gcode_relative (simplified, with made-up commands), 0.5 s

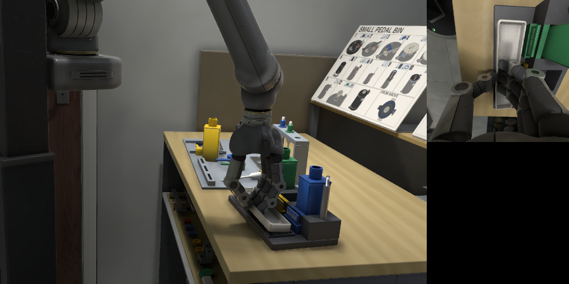R 248 -498 874, 5 0 -100, 91 -42 4, 0, tips 0 -12 175, 30 8 178, 0 8 178, -30 9 178. Base. Camera -450 -1146 1234, 64 73 -24, 76 -65 6

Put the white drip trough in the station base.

G91 G1 X0.9 Y-3.6 Z-4.8 A-0.6 B-0.9 C0.0 S0.0
